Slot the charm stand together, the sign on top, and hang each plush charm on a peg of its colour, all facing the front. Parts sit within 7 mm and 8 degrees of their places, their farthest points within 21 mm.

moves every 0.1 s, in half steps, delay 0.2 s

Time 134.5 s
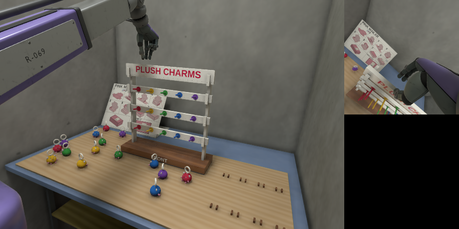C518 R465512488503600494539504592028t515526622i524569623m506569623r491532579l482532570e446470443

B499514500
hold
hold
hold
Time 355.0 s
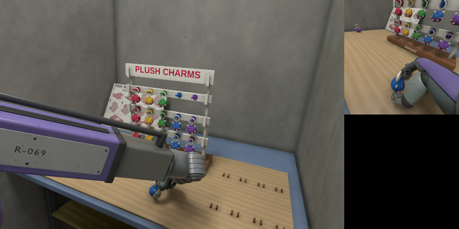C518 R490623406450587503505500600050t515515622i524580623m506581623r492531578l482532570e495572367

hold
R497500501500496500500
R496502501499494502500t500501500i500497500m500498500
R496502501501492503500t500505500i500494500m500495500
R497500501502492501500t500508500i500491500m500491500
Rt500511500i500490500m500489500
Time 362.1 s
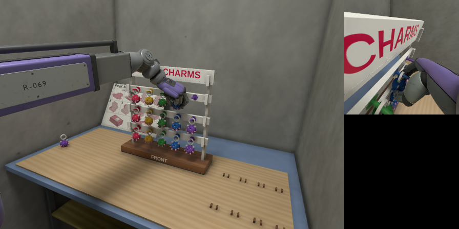C518 R507557459513590542596499472032t514522622i524570623m506570623r492528565l483531557e459516421

hold
Rt500499500i500501500m500501500
Ri500501500m500502500
Rt500498499
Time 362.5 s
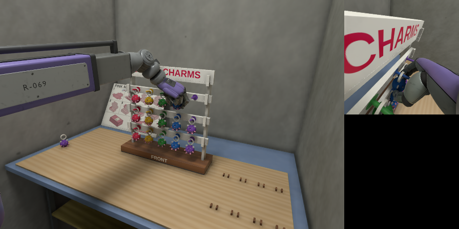C518 R507557459513590542596499472034t515521622i524571623m506570623r492528565l483531557e459516421

Rt500499500m500502500r500501502l500500502
Ri500501500m500502500r500501505l500500506
Rt500501500i500502500m500502500r500501506l500499508
Rr499502509l499501509
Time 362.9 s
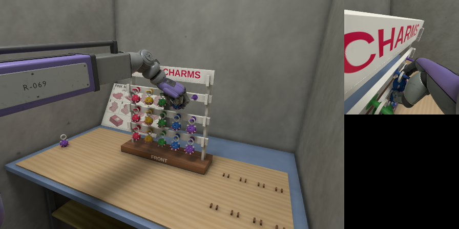C518 R507558459513590542596499472037t514520622i524572623m506573623r492528566l483531558e459516421

Rt501501500r499502505l499500504
Rt501499500i500502500m500502500r499502505l500501502
Rl500501502
Rl500501505
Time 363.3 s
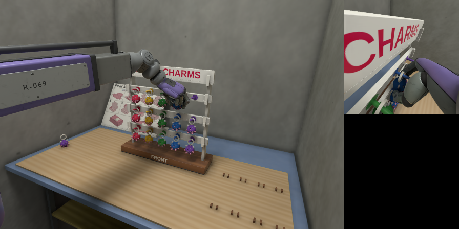C518 R507558459513590542596499472039t515521622i524574623m506575623r491530575l482531566e459516421

Rr500501501
Rl500501502
Rl500501501
Rt500498500i500502500m500501500
hold
Rm500501500
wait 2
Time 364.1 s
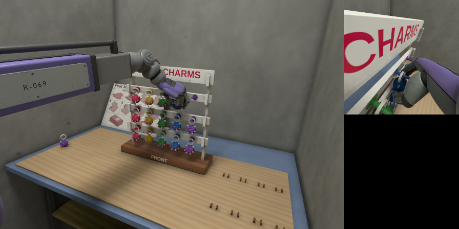C518 R507558459513590542596499472044t515518622i524577623m506577623r491532578l482532570e459516421

hold
hold
hold
R499498496
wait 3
R494498487t500499500i500501500m500501500
R484500473
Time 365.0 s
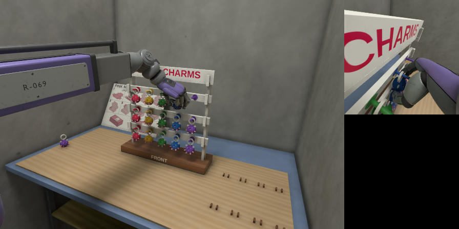C518 R507557458513590542596499472044t515518622i524577623m506577623r491532578l482532570e459516421

R469504457500498500500m500501500
R453512452499494502500
R433524474501488504500
R416536504502484507500
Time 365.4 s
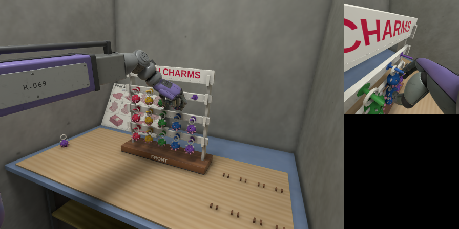C518 R502558452512590543596499473046t515517622i524578623m506578623r491532578l482532570e456517416

R408540520499482508500
R405542524499482508500
R405540522502482507500
R405540522504480508500
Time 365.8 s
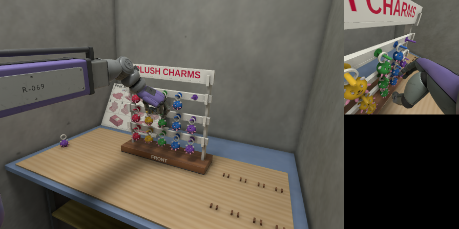C518 R484566453504590544599504484046t515517622i524578623m506578623r491532578l482532570e444522410

R405542522504478508500
R405542524502478507500
R407540524502478507500
R407540524504478506500
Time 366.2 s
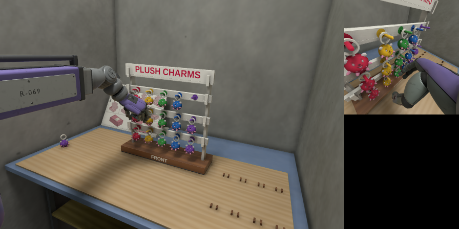C518 R460576459492589545600509501046t515517622i524578623m506578623r491532578l482532570e428530410

R407540524504478506500
R406540526504478506500
R406538526507476505500
R406538526507476505500
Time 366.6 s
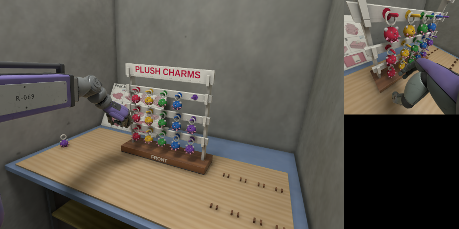C518 R442584465483588545598512514046t515517622i524578623m506578623r491532578l482532570e419535410

R408538527507476505500
R408538527508474503500
R408540527508474501500
R407538529508472501500
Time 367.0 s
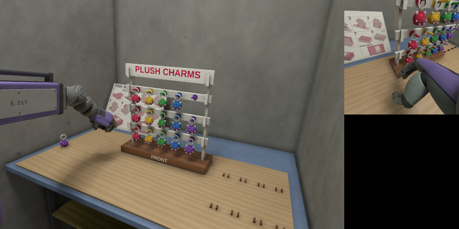C518 R422593471473585545594512532046t515517622i524578623m506578623r491532578l482532570e408543411

R406538531510472501500
R408538531510472501500
R406538531512472502500
R406536531513470500500
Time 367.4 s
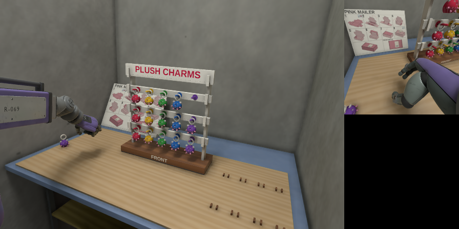C518 R401601477465582545586510550046t515517622i524578623m506578623r491532578l482532570e397552413

R408536531513470500500
R410536532513472498500
R425536531511476500500
R441534528509482499500
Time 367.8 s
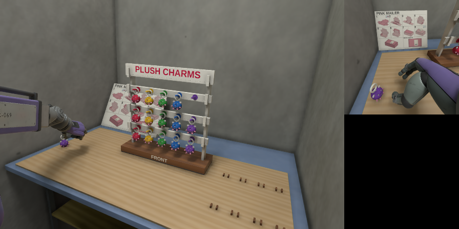C518 R379610485455578543572503569046t515517622i524578623m506578623r491532578l482532570e385564418

R462530523506490500500
R476524515
R489514507
hold
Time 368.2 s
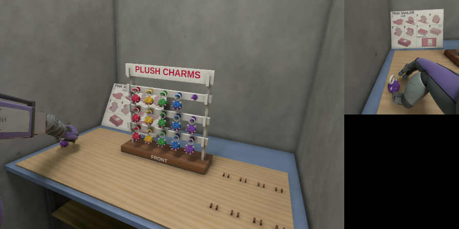C518 R370617490452577542566500575046t515517622i524578623m506578623r491532578l482532570e381570422

hold
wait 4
R502498501
hold
hold
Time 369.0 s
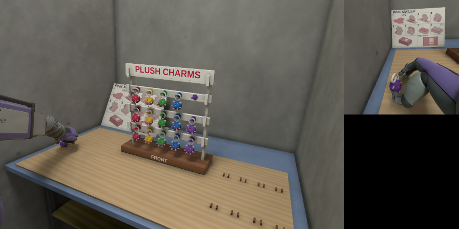C518 R369618490452577542566500575046t515517622i524578623m506578623r491532578l482532570e380572423

R503498499
hold
R501500498
R496508505
R494518511t500501500i500498500m500498500
R491522514t500505500i500495500m500494500
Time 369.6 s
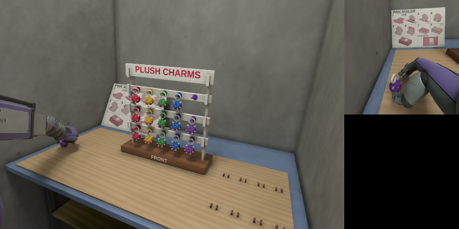C518 R369618491452577542566500575046t515517622i524578623m506578623r491532578l482532570e380572423

R492522512t500508500i500491500m500491500
R495514507t500509500i500495500m500495500
Rt500503500i500496500m500494500
R501498498t500499500i499500500m500499500
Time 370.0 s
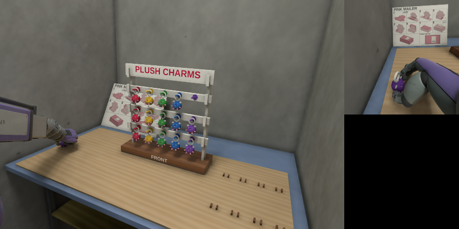C518 R367623494452577542566500575034t515522622i524572623m506572623r491532578l482532570e378577427

Rt500503499i499497500m500496499r500499498l501500500
Rt500509498i499495499m500495498r500499496l501499497
Rt501511497i500494499m500494498l502499496
Rr500499496
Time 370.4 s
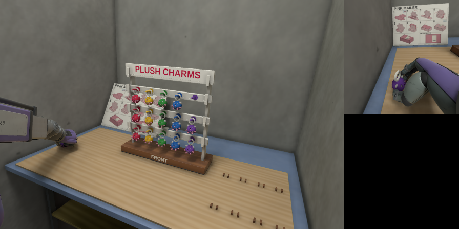C518 R367623494452577542566500575033t515523622i523571623m506570623r491532578l482532570e378577427

Rt501512497i500494499m500493498r500499496l502499496
Rr500499496l501499496
Rr500499496l501499496
R501496498i499494499r500499496l501499496
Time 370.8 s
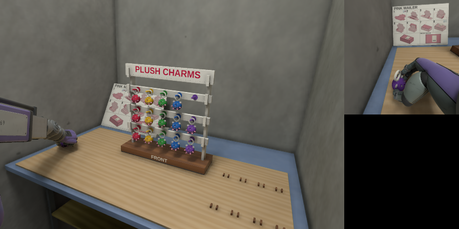C518 R367623494452577542566500575031t516524621i524570623m506569623r492530573l484531564e378577427

R503484499t500511497r500499496
R507468498
R522460493498506499500r500499496l500501498
R541460487496512499500
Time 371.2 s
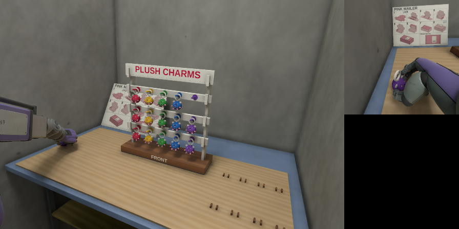C518 R367621494452577542566500575031t515524621i524570623m506569623r492529569l484530560e378576427

R562464481497518497500r500500496
R574468477495520496500
R578468477495522496500
R580468477495522496500r500500497l500500499
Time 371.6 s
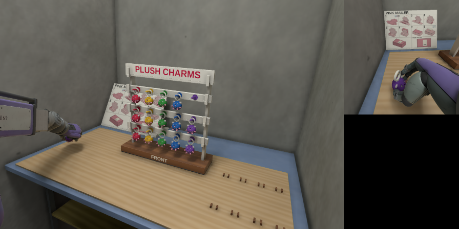C518 R379613490458579545574501567031t515524621i524570623m506569623r492529566l483531557e383567423

R581468476495522496500
R581466474495522496500
R581466474497522497500
R583466474497522497500
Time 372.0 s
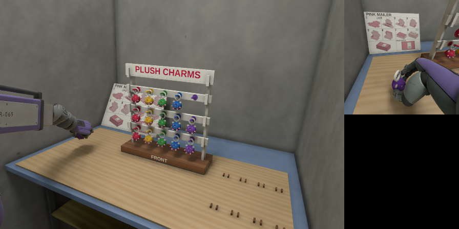C518 R394607486466581548583501556031t515524621i524570623m506569623r492528565l483531556e389561420

R584466472497522497500
R585466471497522497500
R587464469497524497500
R585464469497522497500
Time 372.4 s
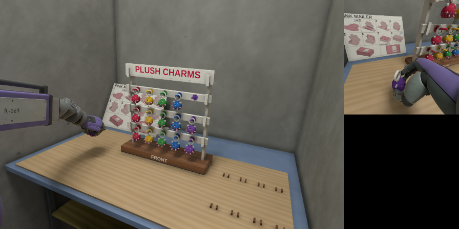C518 R414599480477583550591501541031t515524621i524570623m506569623r492528564l483531556e400553416

R585462469499522497500
R588462467499522497500
R590462468499522497500
R590460466499522497500
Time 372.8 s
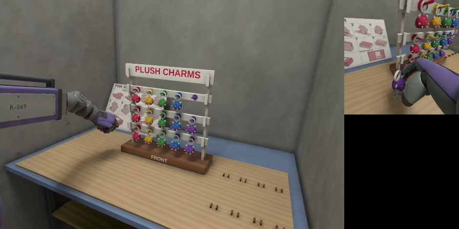C518 R432592473486584552597500526031t515524621i524570623m506569623r492528564l483531556e409547412

R589460466501522498500
R589460466501520498500
R591460464501520498500
R592458462503522499500
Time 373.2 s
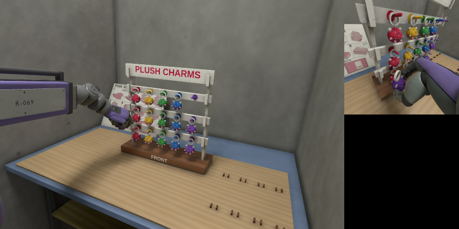C518 R449585467494585553599500513031t515524621i524570623m506569623r492528564l483531556e417542410

R592456462503522499500
R592456462503520499500
R592458461503520499500
R593456459503520499500
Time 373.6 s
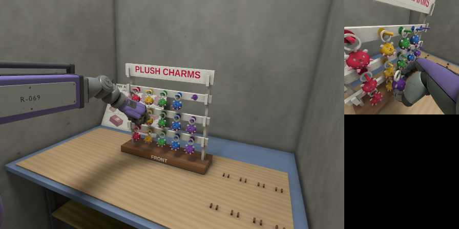C518 R471575458503584554600499496031t515524621i524570623m506569623r492528564l483531556e432533406

R592454461503520499500
R593456459504520499500
R593456459505520498500
R593456459505520498500
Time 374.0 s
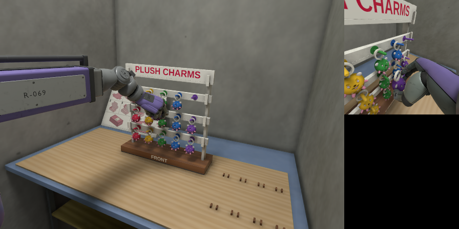C518 R488567451509583555599500484031t515524621i524570623m506569623r492528564l483531556e442528403

R591454458504518499500
R586458460504518499500
R570468476504514499500
R548482496503508499500
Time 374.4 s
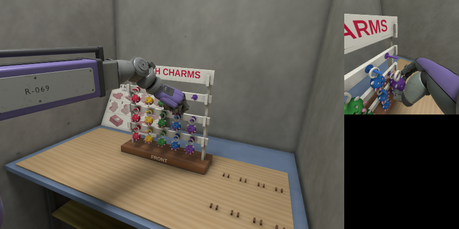C518 R508557442517581556596501471031t515524621i524570623m506569623r492528564l483531556e455521400

R530494513t502512497
R518500521501502498500
R509500516
hold
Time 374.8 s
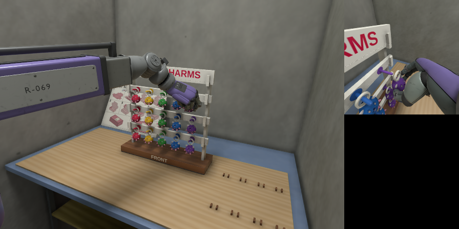C518 R518555442520580556594501466031t516524621i524570623m506569623r492528564l483531556e464518400

hold
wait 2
R501500498t500512497
hold
R499500497
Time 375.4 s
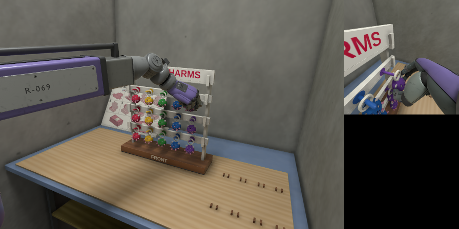C518 R519555443521580556594500465031t516524621i524570623m506569623r492528564l483531556e465518403

R499500497
hold
hold
R504500506500496500500
R508502513503492499500
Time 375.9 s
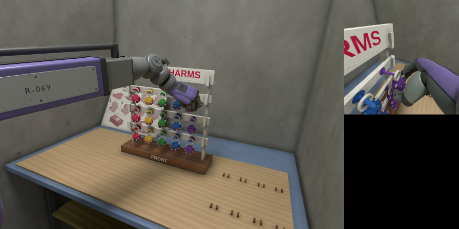C518 R519555443521580557594500465031t516524621i524570623m506569623r492528564l483531556e465519402

R510504519503490499500
R512506521501490498500
R511506523
R510508520
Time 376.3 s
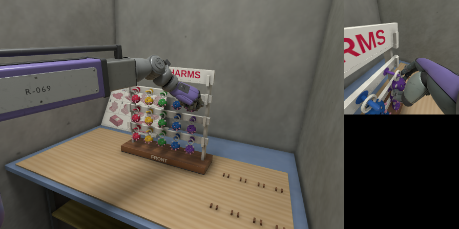C518 R521556447518579558596500472031t516524621i524570623m506569623r492528564l483531556e468520404

R506506513
R503506503t500509498i500496499m500495498
Rt500503500i500499500m500498500
Rt500499500i500501500m500501500r501500500
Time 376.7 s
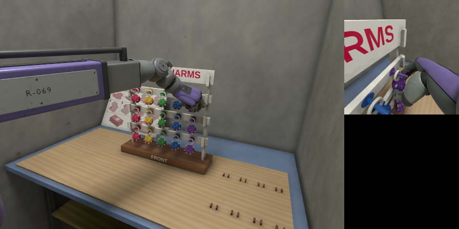C518 R522558450517579558596499472031t516524621i524570623m506569623r492528564l483531556e470521407

Rr500500501
Rm500501500r499500500
Rt499500500r499500500
Rt499499500i500501500m500502500
Rt499498500i500502500
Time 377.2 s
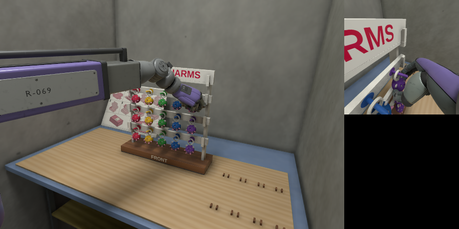C518 R522558450517579559596499472034t516522622i524572623m507571623r492528565l483531556e470522407

hold
Rm500501500r500500501l500500502
Rm500502500r500501505l500499505
Rr500501506l499501507
Rt500499500i499502500m500503500l500501510
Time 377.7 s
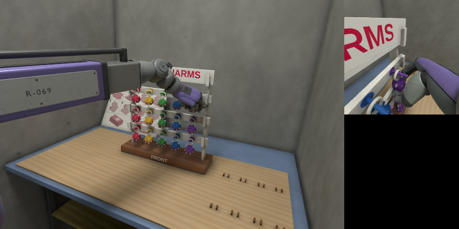C518 R522558450517579558596499472037t516521622i524573623m507573623r492528565l483531556e470522407

Rr500501503
Rr500501503l500501505
Ri500501500r499501503l500502504
Rr499501503l500501502
